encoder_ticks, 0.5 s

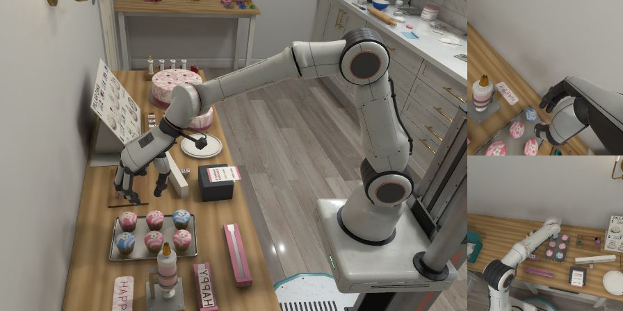R joints 12 20 99 26 40 -69, 700 -43 1023, 0 0 -100, 93 36 0, 40, tips 22 36 177, 33 97 178, 8 97 178, -14 57 94, -30 55 85. Torso joints 541. Base. Camera 579 708 1734, -11 -79 -60, -99 8 8
2186,2272,3180,2349,2498,1258,40,22,36,177,33,97,178,8,97,178,-14,57,94,-30,55,85,541,0,0,2048

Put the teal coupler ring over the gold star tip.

2308,2489,2934,2345,2735,904,40,22,36,177,34,97,178,8,97,178,-14,57,94,-30,56,85,541,0,0,2048
